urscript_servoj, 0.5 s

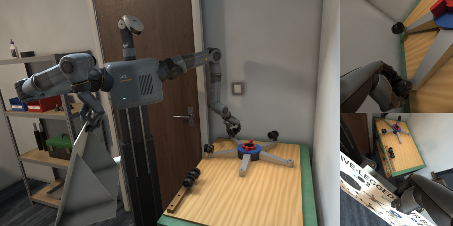R joints 53 80 -32 117 102 -99 -27, 482 -291 1284, -11 -49 -87, 18 85 -50, 0, tips 17 40 123, 24 53 125, 6 53 124, -14 43 56. L joints -30 104 -66 105 7 -40 150, 32 650 906, -41 5 -91, -23 -97 5, 45, tips 15 -16 123, 26 -78 125, 6 -78 124, -14 -43 56. Torso joints 853. Base. Camera 1372 -295 1545, -90 33 -28, 37 92 -10
servoj([0.9203, 1.4024, -0.5586, 2.0490, 1.7753, -1.7312, -0.4782]) # right
rq_move(255) # right
set_thumb([0.017, 0.040, 0.123]) # right
set_index([0.024, 0.053, 0.125]) # right
set_middle([0.006, 0.053, 0.124]) # right
set_ring([-0.014, 0.043, 0.056]) # right
servoj([-0.5253, 1.8151, -1.1606, 1.8383, 0.1163, -0.7060, 2.6261]) # left
rq_move(135) # left
set_thumb([0.015, -0.016, 0.123]) # left
set_index([0.026, -0.078, 0.125]) # left
set_middle([0.006, -0.078, 0.124]) # left
set_ring([-0.014, -0.043, 0.056]) # left
set_torso([0.853])
set_base([0.000, 0.000, 0.0000])

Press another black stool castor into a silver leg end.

servoj([0.9255, 1.3979, -0.5605, 2.0490, 1.7733, -1.7357, -0.4733]) # right
set_thumb([0.024, 0.079, 0.100]) # right
set_index([0.022, 0.027, 0.110]) # right
set_middle([0.006, 0.038, 0.115]) # right
servoj([-0.5338, 1.8163, -1.1631, 1.8545, 0.0969, -0.7140, 2.6402]) # left
rq_move(175) # left
set_thumb([0.022, -0.065, 0.104]) # left
set_index([0.024, -0.052, 0.119]) # left
set_middle([0.006, -0.054, 0.116]) # left
set_ring([-0.013, -0.042, 0.056]) # left
set_base([0.000, 0.000, 0.0005])
